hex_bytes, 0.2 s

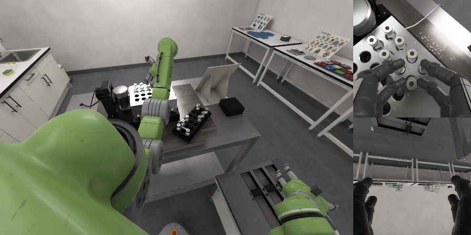R 439 505 152, 69 57 44, -53 0 85, 126, tips 18 -74 147, 18 74 147, -18 74 147, -18 -74 147. L -146 445 713, -43 87 25, 51 0 86, 25, tips 18 21 147, 18 -20 146, -18 -17 145, -18 16 145. Base. Head 42 46. Camera 1682, 0 72 69, 100 0 0

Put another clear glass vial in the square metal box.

80080080080080080000080080080080080080080080080080080080082D8027B6800800800C7D8008008008008008008007EA80B80081E804800800800800800
